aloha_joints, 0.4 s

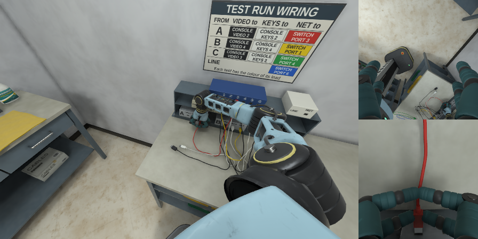R joints 37 62 -46 71 69 -77 -29, 476 -491 33, 1 -3 -100, 85 52 0, 0, tips 19 -5 109, 19 6 109, -19 12 107, -19 -12 107. L joints 148 17 -146 41 -33 115 -17, 500 276 574, 0 0 -100, 91 -43 0, 112, tips 19 66 131, 19 -66 131, -19 -66 131, -19 66 131. Torso joints 765. Base. Head -38 45. Camera 118 -52 647, 56 -44 -71, -62 -79 0
[2.582, 0.295, -2.544, 0.707, -0.583, 2.004, -0.296, 1.00, 0.019, 0.066, 0.131, 0.019, -0.066, 0.131, -0.019, -0.066, 0.131, -0.019, 0.066, 0.131, 0.643, 1.077, -0.796, 1.238, 1.198, -1.350, -0.510, 0.00, 0.019, -0.005, 0.109, 0.019, 0.006, 0.109, -0.019, 0.012, 0.107, -0.019, -0.012, 0.107, 0.765, 0.000, 0.000, 0.000, -0.664, 0.785]

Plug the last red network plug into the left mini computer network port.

[2.581, 0.294, -2.544, 0.706, -0.583, 2.004, -0.296, 1.00, 0.019, 0.066, 0.131, 0.019, -0.066, 0.131, -0.019, -0.066, 0.131, -0.019, 0.066, 0.131, 0.667, 1.064, -0.793, 1.197, 1.194, -1.361, -0.537, 0.00, 0.019, 0.006, 0.099, 0.019, -0.011, 0.092, -0.019, -0.004, 0.095, -0.019, 0.003, 0.095, 0.765, 0.000, 0.000, 0.000, -0.663, 0.785]
